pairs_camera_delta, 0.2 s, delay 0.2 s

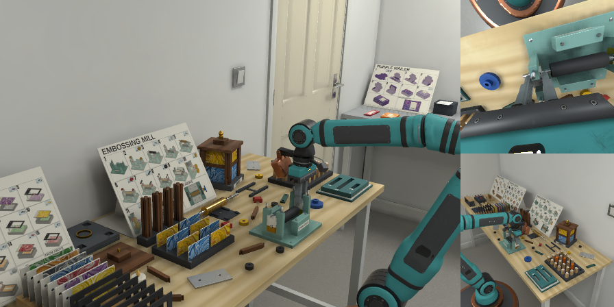R 234 149 1719, -2 95 31, -59 24 -77, 20. Base. Camera 756, 2 -95 -31

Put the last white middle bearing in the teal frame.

position x=-1 y=+0 z=+0 rotation rx=+0.1 ry=+0.1 rz=+0.0 grip=-20 | base forward=+0 left=+0 turn_left=+0.0
